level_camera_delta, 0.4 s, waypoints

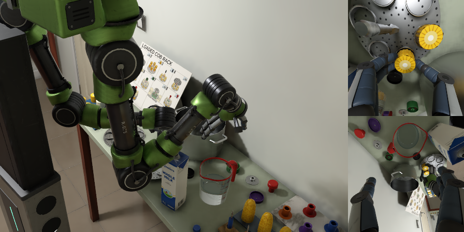R 192 735 981, -9 94 34, -96 1 -28, 126, tips 0 -75 145, 12 74 147, -12 74 147. L 10 983 1138, -1 100 0, 29 0 96, 35, tips 0 26 145, 12 -25 146, -12 -26 146. Base. Camera 1902, 2 57 82, 100 -3 0

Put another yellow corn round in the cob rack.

R500500500t500499500i500500500m500500500 L500511500500500500504t500502500i500497500m500497500 B500500500
